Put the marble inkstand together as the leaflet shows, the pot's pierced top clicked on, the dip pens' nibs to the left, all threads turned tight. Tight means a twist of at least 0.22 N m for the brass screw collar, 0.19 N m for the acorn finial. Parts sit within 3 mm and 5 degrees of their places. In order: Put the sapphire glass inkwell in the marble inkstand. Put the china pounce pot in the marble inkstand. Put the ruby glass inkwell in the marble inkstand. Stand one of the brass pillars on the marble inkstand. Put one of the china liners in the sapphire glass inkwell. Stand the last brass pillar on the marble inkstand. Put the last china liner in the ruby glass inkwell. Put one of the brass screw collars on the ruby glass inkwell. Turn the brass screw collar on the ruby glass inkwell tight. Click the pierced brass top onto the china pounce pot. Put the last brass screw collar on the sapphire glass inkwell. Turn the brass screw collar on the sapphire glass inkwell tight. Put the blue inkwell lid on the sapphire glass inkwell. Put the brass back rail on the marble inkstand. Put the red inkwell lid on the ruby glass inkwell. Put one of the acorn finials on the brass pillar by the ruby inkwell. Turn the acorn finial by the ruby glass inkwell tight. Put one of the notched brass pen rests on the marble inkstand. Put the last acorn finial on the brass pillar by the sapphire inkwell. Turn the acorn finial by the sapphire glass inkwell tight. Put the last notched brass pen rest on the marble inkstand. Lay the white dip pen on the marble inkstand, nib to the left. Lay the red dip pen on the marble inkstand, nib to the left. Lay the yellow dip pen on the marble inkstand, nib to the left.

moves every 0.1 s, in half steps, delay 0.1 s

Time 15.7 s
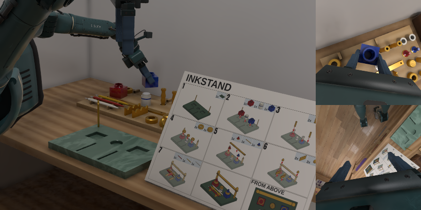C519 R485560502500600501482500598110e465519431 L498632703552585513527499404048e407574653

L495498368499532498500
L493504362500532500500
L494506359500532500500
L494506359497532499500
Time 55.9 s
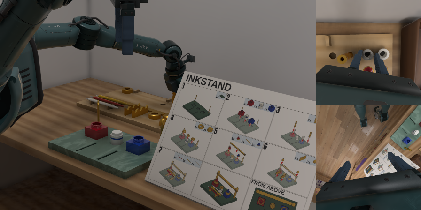C519 R485560502500600501482499598110e465519431 L531649679531593521560498420031e447580637

hold
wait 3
L500496500
L500486500
L500462500
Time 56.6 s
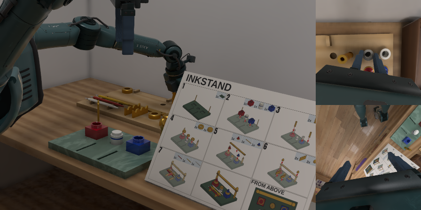C519 R485560502500600501482499598110e465519431 L531648679531593521560499420030e447580637

L499442498500502500500
L495422489500506500500
L488416472500514500500
L476434439500530500500
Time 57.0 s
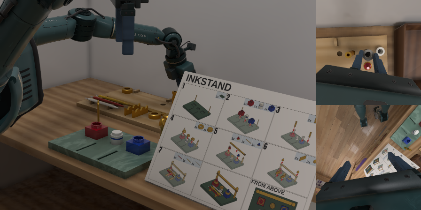C519 R485560502500600501482499598110e465519431 L530634676532593520556499417030e442572641

L462460409498544501500
L452484387498554501500e424482535
L448494374497562499500e425490529
L445500366497566499500
